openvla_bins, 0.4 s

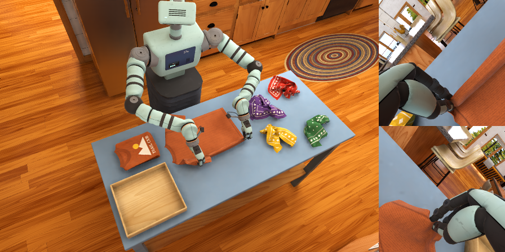R 52 185 1297, 1 63 78, 44 69 -57, 0, tips 14 41 101, 23 45 105, 3 45 103. L 321 68 1441, 5 68 73, -44 -64 63, 0, tips 12 -33 104, 18 -42 105, 2 -40 104. Base. Camera 2098, 3 -57 -82

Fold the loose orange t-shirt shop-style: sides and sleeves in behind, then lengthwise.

127 127 127 128 128 128 0 128 128 128 128 128 128 128 128 128 128 128 128 128 128 128 0 128 128 128 128 128 128 128 128 128 128 128 128
